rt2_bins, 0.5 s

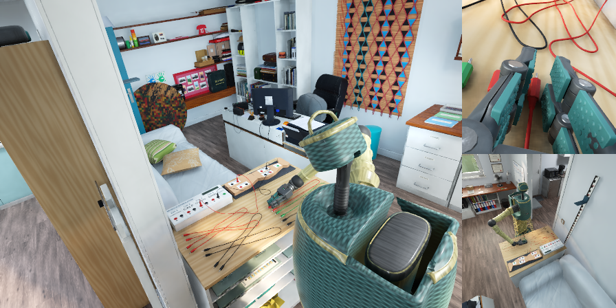R 636 -302 849, 18 94 -29, 98 -19 1, 18. Base. Camera -257 654 1954, 69 -54 -48, -66 -74 -13

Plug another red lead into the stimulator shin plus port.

0 128 128 128 127 128 128 255 128 128 128
